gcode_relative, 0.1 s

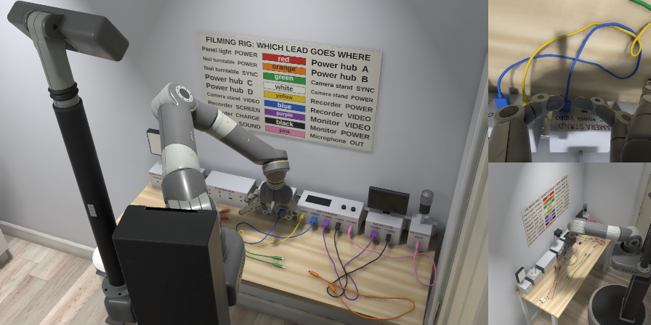R 572 -138 55, 19 1 -98, 17 99 4, 16, tips 0 -22 158, 30 125 157, 0 18 160, -30 124 157. Base. Camera -810 -318 1312, 79 17 -59, 16 -99 -6

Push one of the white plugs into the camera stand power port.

G91 G1 X-4.6 Y15.6 Z8.3 A-0.1 B0.1 C2.1 S15.5
M100 (thumb) 0.0 1.0 -0.1
